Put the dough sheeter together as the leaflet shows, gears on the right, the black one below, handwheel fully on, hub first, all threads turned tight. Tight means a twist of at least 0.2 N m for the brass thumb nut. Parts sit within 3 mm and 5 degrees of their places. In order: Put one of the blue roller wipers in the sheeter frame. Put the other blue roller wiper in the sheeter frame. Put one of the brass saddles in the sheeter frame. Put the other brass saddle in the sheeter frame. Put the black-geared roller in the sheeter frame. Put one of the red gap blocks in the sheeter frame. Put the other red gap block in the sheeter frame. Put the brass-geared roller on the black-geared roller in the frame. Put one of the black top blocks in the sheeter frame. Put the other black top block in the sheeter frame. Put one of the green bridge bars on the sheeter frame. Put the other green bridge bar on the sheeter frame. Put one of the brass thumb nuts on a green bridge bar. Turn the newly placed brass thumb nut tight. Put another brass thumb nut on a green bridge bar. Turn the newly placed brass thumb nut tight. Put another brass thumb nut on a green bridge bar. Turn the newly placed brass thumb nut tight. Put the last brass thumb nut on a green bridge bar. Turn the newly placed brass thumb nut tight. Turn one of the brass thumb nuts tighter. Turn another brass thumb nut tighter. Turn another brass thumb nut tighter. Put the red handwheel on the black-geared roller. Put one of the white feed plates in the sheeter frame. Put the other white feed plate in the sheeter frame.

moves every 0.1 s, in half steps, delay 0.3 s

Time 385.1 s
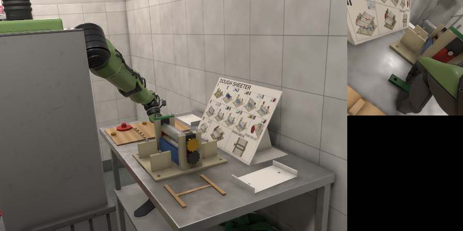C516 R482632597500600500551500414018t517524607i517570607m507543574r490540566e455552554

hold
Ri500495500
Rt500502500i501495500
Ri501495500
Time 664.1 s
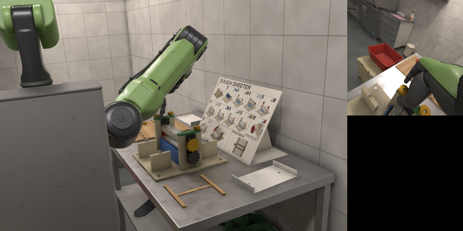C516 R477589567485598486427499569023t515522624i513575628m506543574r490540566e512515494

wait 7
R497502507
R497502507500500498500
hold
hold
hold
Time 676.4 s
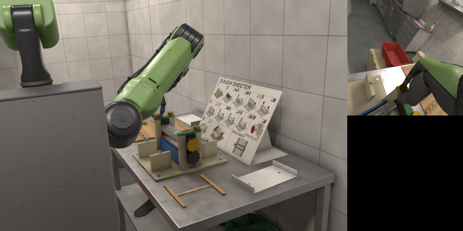C516 R477589567499600499410500543011t516527624i515563625m506544570r490540561e509513495

Rm500500497
hold
hold
hold
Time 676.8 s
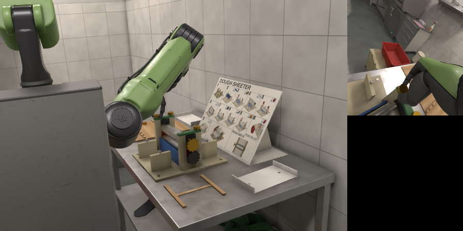C516 R477589567499600499410500543012t515527624i515563625m507544566r490542558e509513495

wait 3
Rt501509497i502491497m500500501r500500501
Rt500496500i500504500m500500502r500499502
Rt498495500i501505500m500500503r500499503
Rt493497500i507503500m500500503
Rt487502500i512498500m500500503r500500502
Rt485507500i514494500r500500502
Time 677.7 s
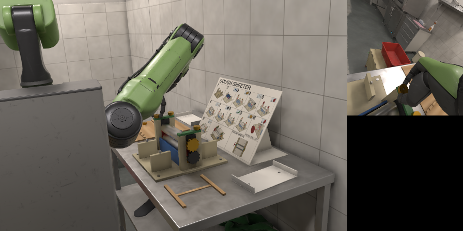C516 R477589567499600499410500543016t515524624i516566625m507544566r490541559e509513495

Rt490508500i509493500
Rt500511500i501490499m500500501
Rt509515499i493485496m500500501r500500501
Rt514517497i491483494m500500501
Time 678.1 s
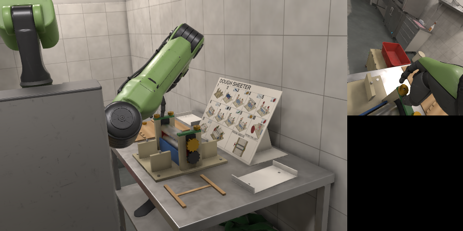C516 R477589567499600499410500543010t499528624i531562625m507544569r490541561e509513495

Rt515511499i493488496m500500501
Rt515511498i493488495
Rt515511497r500500501
Rt515513496i493487493
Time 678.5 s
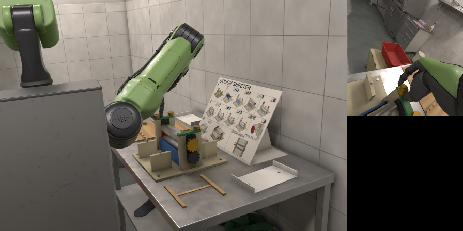C516 R477589567499600499410500543002t502534624i529556625m507544570r490541562e509513495

Rt515514495i493487493
Rt515515495m500500501
Rt515516495i495486494
Rt515516495
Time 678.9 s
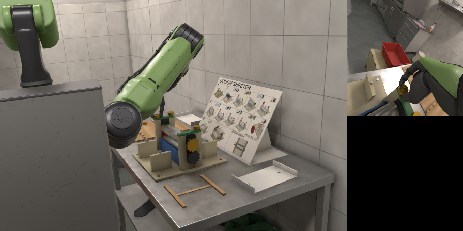C516 R477589567499600499410500543005t505531624i524559625m507544570r490541563e509513495

hold
Rt511496501i496504501
Rt511494501i496507501
Rt509494500i497507500
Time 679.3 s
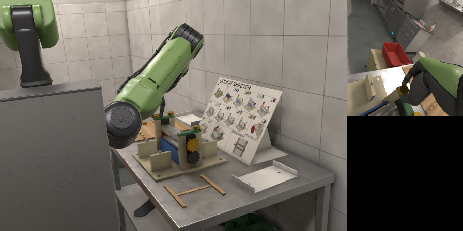C516 R477589567499600499409500543008t506530623i518560625m507544571r490541563e509513495

Rt499497500i503503500
Rt489500500i510500500
Rt484505500i514495500
Rt486508500i513493500
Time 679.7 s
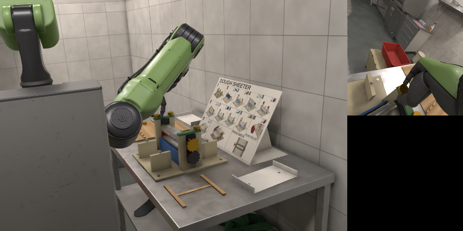C516 R477589567499600499410500543018t515523624i516567625m507544571r490541563e509513495

Rt495510500i505491499
Rt506514499i497487497
Rt513517498i491483495
Rt516511499
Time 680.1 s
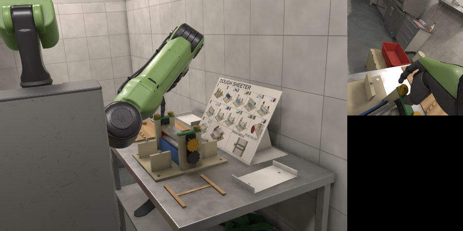C516 R477589567499600499410500543008t499530624i531560626m507544571r490541563e509513495

Ri493488495
Rt515511498
Rt514512497
Rt514513496i494487494
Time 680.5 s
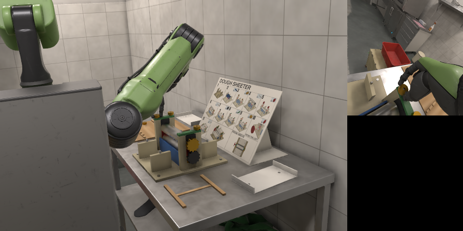C516 R477589567499600499410500543004t503532625i528557626m507544571r490541563e509513495

hold
Rt514514496i494487494
Rt514515496
Ri496486494
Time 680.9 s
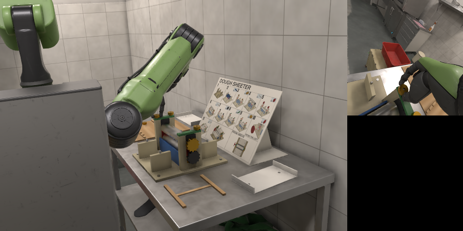C516 R477589567499600499410500543005t505531624i525558625m507544571r490541563e509513495

Rt505497500i497503500
Rt504495500i499506500
Rt503493500i500507500
Rt500496500i503504500
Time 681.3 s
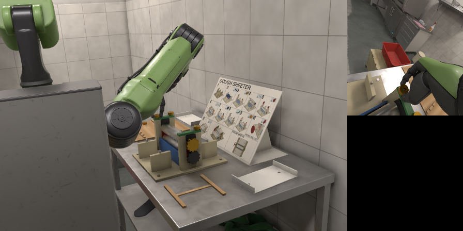C516 R477589567499600499410500543008t506530624i521560625m507544571r490541563e509513495

Rt495500500i506500500
Rt491504500i508496500
Rt490506500i508494500
Rt495507500i504494499
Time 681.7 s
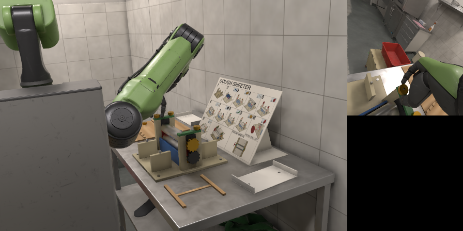C516 R477589567499600499410500543017t508524624i523566625m507544571r490541563e509513495

Rt504511500i498490498
Rt511515499i492485496
Rt513516497i491484494
Rt515510499i493488496
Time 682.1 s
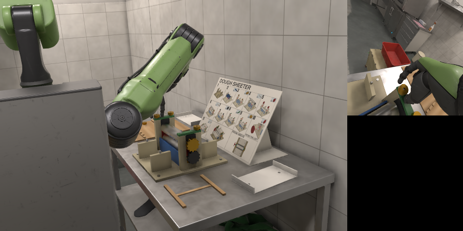C516 R477589567499600499410500543006t499531624i531560625m507544571r490541563e509513495

hold
Ri495488495
Rt514512498
hold
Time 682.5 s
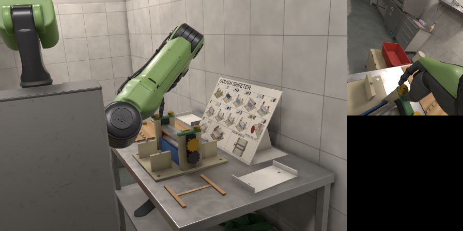C516 R477589567499600499410500543004t503532625i527558626m507544571r490541563e509513495

Rt514512497
Ri495487494
hold
Rt513513497
Rt499498500i500503500
Rt498496500i502506500
Ri503505500
Rt497498500i503502500
Rt496501500i504499500
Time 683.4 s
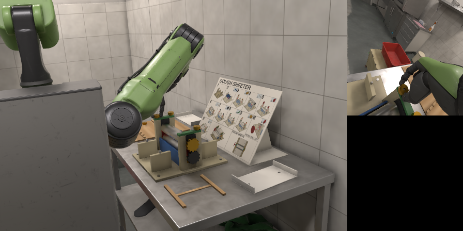C516 R477589567499600499410500543007t504530624i526560625m507544571r490541563e509513495

Rt496503500i504497500
Rt497504500i502496500
Rt502507500i498493499
Rt509512499i493488497
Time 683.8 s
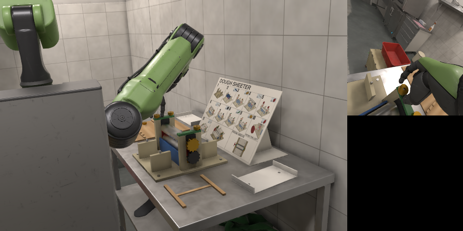C516 R477589567499600499410500543011t501528624i529563625m507544571r490541563e509513495

Rt514516498i491484495
Rt516510499i493488496
hold
hold
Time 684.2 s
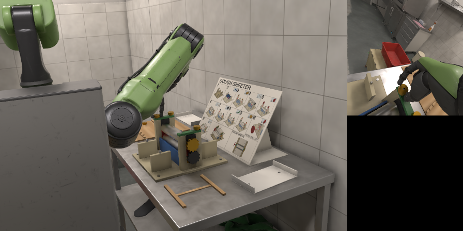C516 R477589567499600499410500543002t500534624i530556624m507544571r490541563e509513495

hold
hold
hold
hold
Ri494488495
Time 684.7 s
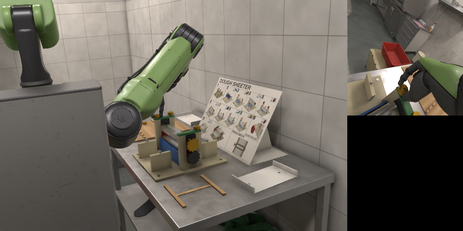C516 R477589567499600499410500543004t504532625i528557625m507544571r490541563e509513495

hold
Rt509515497i494486494
Rt504508498i499493497
Rt497500499i504501499
Rt496497500i504504500
Rt500495500i500507500
Rt506493500i493508500
Rt513493500i488507500
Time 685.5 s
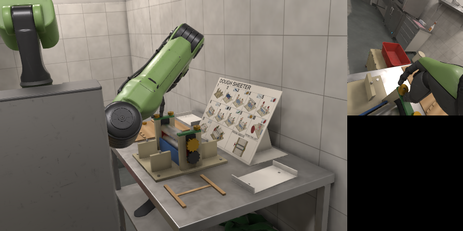C516 R477589567499600499410500543006t501531624i530559625m507544571r490541563e509513495

Rt513495500i488504500
Rt498501500i502499500
Rt500501500i499501500m500500502r500499502
Rt503500500i497502500m500499503r500499503
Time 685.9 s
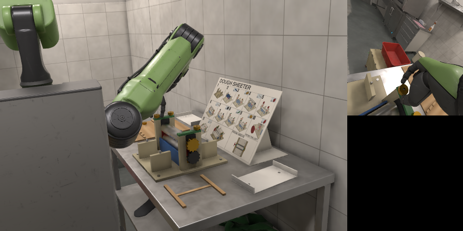C516 R477589567499600499410500543017t510524624i521567625m507544571r490541563e509513495

R499502504500498500500t506498500i493504500
R498502502506490499500
R498504502513478495500
R498502500515472495500
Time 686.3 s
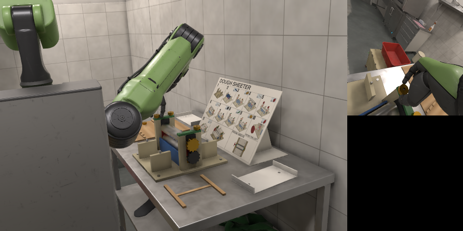C516 R477589567499600499410500543018t514524625i516569625m507543574r490540566e509513495

R496502501515472495500
R497502503515472495500
R497504503515474495500
R497504503509484496500
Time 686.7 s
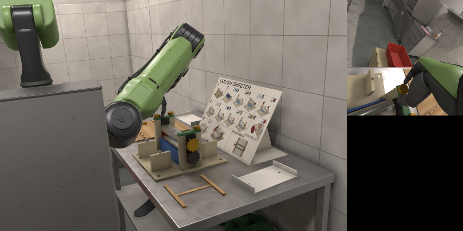C516 R477589566502600508404500528019t515523625i515571625m507543574r490540566e509513494

R499502504504494499500
hold
hold
hold
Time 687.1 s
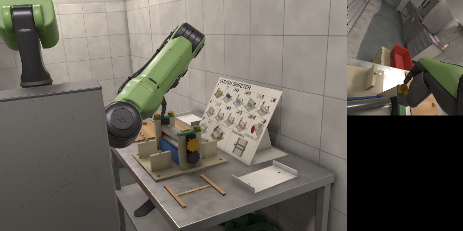C516 R477589567503598518401501513019t515523625i515571625m507543574r490540566e510513494

hold
Rt500509500i500493500
Rt500513500i500489500
Rt500508500i501489500
Rt501508497i501495498m500500499r500500499
Rt502520492i503483493m500500497r500500497
Rt504532486i505472487
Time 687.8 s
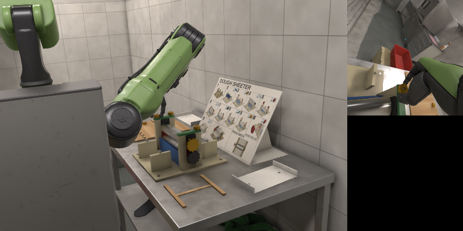C516 R477589567503598518401501513011t515528625i515565626m507543574r490540566e510513494

R497502503t504534485i505470486m500500497r500500497
Rt505535485i506469485m500500497r500500497
Ri505468484m500500497
Rt505535484m500500497r500500497
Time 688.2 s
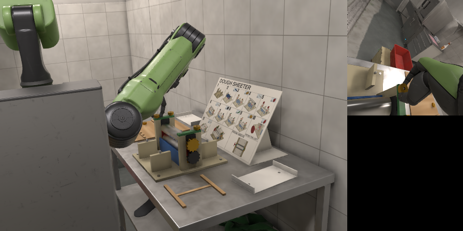C516 R477589567503598518401501513008t515530624i516563625m507543571r490540563e510513493

Ri506469485m500500497r500501497
R497502505498504500500
R495500505494510501500m500500497r500501498
R495500505490514500500
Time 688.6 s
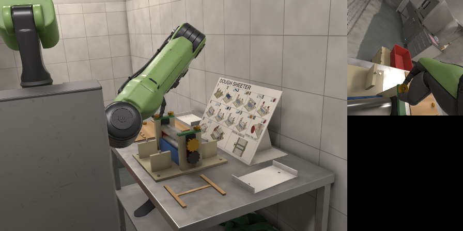C516 R477589567503598518401501513008t514530624i515563625m507543568r490540560e510513493

R495500507488516501500
R495500507490518502500t507535484m500501498r500501499
R495500507490518502500
R495500507490516502500
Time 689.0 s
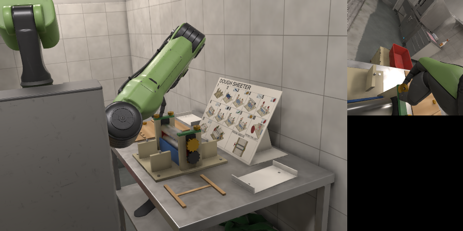C516 R477589567503599513402501520008t513530624i516563625m507543564r490541557e509513494

R495500507490516502500t510536484m500501500r500501499
R495500507491518504500
R498500509493518504500
R498500509493518504500t513536483
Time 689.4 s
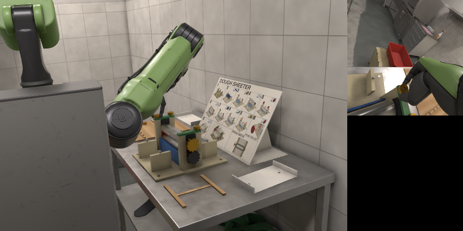C516 R477589567503600506405501531008t511530624i516562625m507544563r490542556e509513495

R498500509491518504500
R497500507491518504500
R495502503491516504500
R494500501491516506500t512535484i505471486
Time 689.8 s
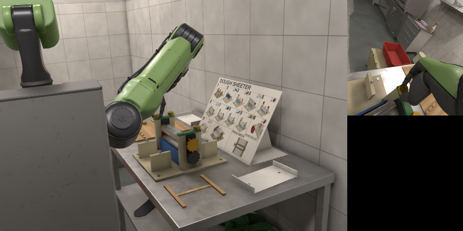C516 R477589567500600499409500543009t510530624i517562625m507545563r490543556e509513495

R494500501491516506500
R494502501491516506500
R494502501491516506500
R494502501491518506500t515535484
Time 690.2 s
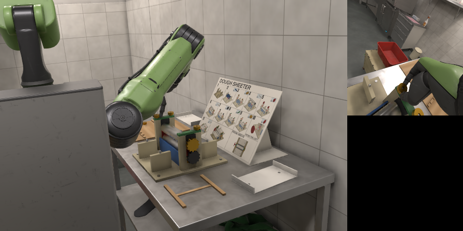C516 R478589568496600493416500554007t511531623i516562624m507545563r490543556e509514495

R494502501491518506500
R494502501493514506500
hold
R492502500498502500500t517534484
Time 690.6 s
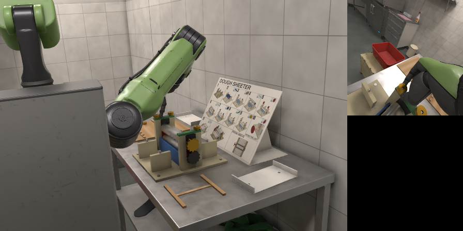C516 R478589568489599487424500565007t510532623i516561624m507545563r490543556e511515494

hold
hold
R495500503500500500500t518534483
hold
R494500501
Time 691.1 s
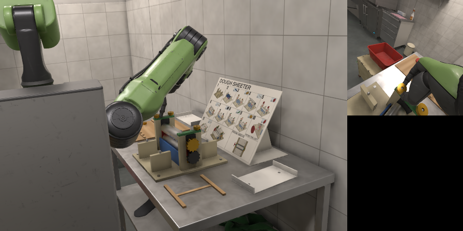C516 R478589568487598486427500568006t510532623i516561624m507545563r490543556e511515494

hold
R492500500t512523491i502480492
R489500498t503506499i500495499
R489500498498500500500t500499500i501501500
Rt501498500i501502500
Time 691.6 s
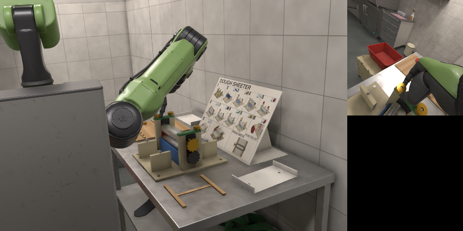C516 R478589568487598486427500568006t511532623i516561624m507545563r490543556e511515494

Rt503498500i501503500
R494502501t504495500i500505500m500500501r500499501
Rt506492500i499507500m500499505r500498505
Rt507493500i499505500m500500506r500499505
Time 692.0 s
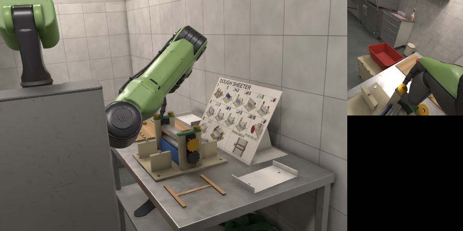C516 R478589568486598486427500568011t508529623i516564625m507545563r490543556e511515494

Rt503497501m499500506r500499505
Rt501500501m499500505r500499505
Rt499502501i499501501m500499505r500499505
Rm500500502
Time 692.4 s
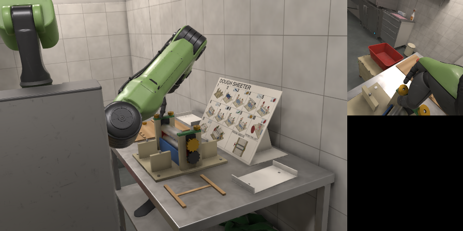C516 R477589567486598485427500568022t515520624i516570625m507545569r490542561e511515494

Rt500501500m500500502
Rm500500501
hold
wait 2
R497502503505490497500
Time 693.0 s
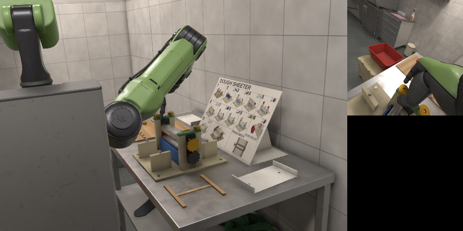C516 R477589567486598485427500568021t515522625i515572626m506544574r490541566e511515494

R496502501511478494500
R498502498514472491500
R498504498515472493500
R496504501515474493500
R496502501515474493500
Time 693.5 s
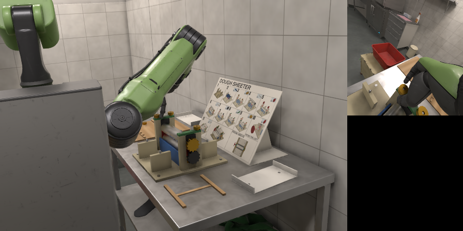C516 R477589567491599490420499560021t515522625i515572626m506544574r490541566e511514494

R496502501515472493500
R496502501515472493500
R497502503515474493500
R497502503515474493500
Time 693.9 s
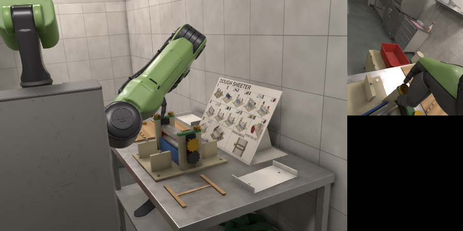C516 R477589566499600502408498540021t515522625i515572626m506544574r490541566e510514494

R496502501515474493500
R496502501513474493500
R497502503507484496500
hold
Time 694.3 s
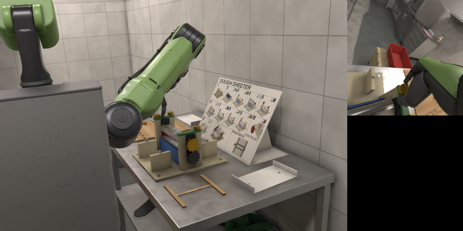C516 R477589566502599514402500520021t515522625i515572626m506544574r490541566e510513494

R499502504
hold
hold
hold
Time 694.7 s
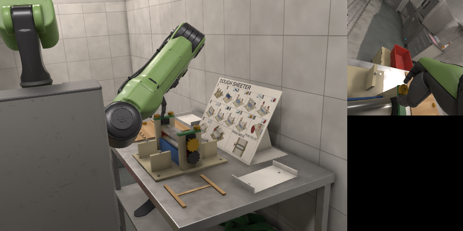C516 R477589566503598518401501513021t515522625i515572626m506544574r490541566e510513494

Rt500509500i501490500
Rt500513500i501486500
Rt500505499i500494499
Rt501509497i501492497m500500499r500500499
Rt502521492i503480491m500500497r500500497
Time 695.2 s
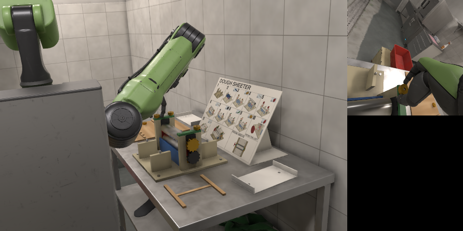C516 R477589566503598517401501513012t515527625i515564626m506544574r490541566e510513494

Rt504532487i506470486
Rt504534485i506469485m500500497r500500497
Rt504536484i506468484m500500497r500500497
Rm500500497
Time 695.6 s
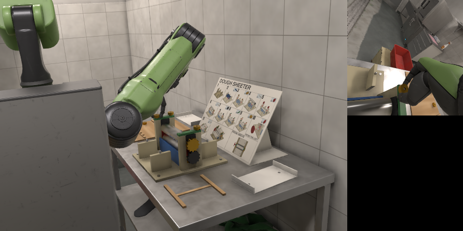C516 R477589566503598517401501513009t515529624i515562625m507544572r490541563e510513494

Rt505535485i506468484m500500497r500500497
Rm500500497
Rm500500497r500501497
R497500505498502500500
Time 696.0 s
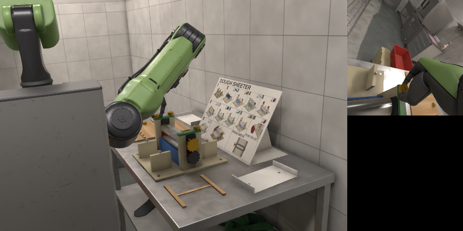C516 R477589566503598517401500513009t514530624i516562625m507544568r490541560e510513493

R495500507492514502500t505535484m500500497r500501498
R494500509486524501500
R496500509486524503500
R496500509488520502500t508535484m500501499r500501499
R496500509490518502500
